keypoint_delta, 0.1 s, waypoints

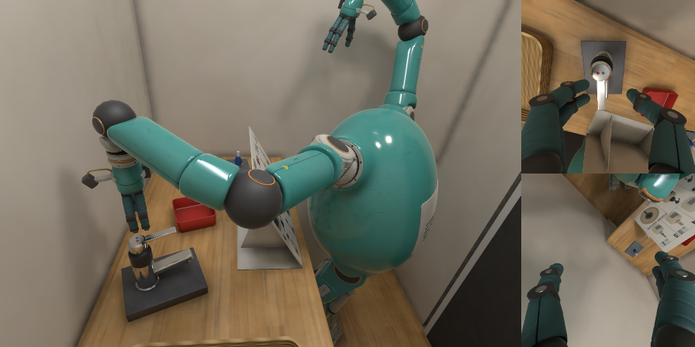R 279 168 1090, -16 98 13, -64 0 -77, 126, tips 0 -75 146, 12 74 147, -12 74 147. L -256 459 506, 0 100 1, -39 -1 92, 53, tips 0 36 146, 12 -34 147, -12 -34 147. Base. Camera 703, 3 55 84, 100 -5 0

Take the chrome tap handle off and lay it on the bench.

R499499501502501500502502500 L493506482492500502502500496t500500500i500500500m500500500 B500500500
